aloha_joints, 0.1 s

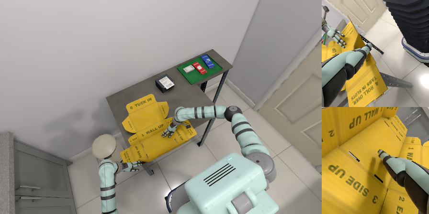R joints 72 44 -76 84 108 -63 -18, 508 -96 810, -1 -21 -98, 10 97 -21, 25, tips 47 87 62, 23 121 82, 5 129 86. L joints 23 44 -6 104 116 -121 -20, 415 286 838, -1 14 -99, -1 99 14, 24, tips 47 -87 62, 22 -120 82, 5 -128 86. Torso joints 237. Base. Camera 132 133 1852, 49 -20 -85, -48 -88 -7
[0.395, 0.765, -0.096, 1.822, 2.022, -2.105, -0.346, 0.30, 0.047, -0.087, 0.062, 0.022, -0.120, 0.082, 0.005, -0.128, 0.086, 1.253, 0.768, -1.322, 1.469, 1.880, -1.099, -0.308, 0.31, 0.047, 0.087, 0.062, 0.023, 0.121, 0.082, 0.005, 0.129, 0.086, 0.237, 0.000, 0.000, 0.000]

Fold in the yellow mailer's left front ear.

[0.482, 0.721, -0.146, 1.778, 1.989, -2.108, -0.307, 0.31, 0.047, -0.088, 0.062, 0.022, -0.120, 0.082, 0.003, -0.128, 0.086, 1.269, 0.744, -1.351, 1.446, 1.886, -1.144, -0.297, 0.13, 0.047, 0.087, 0.062, 0.022, 0.121, 0.081, 0.014, 0.112, 0.100, 0.237, 0.000, 0.000, 0.000]
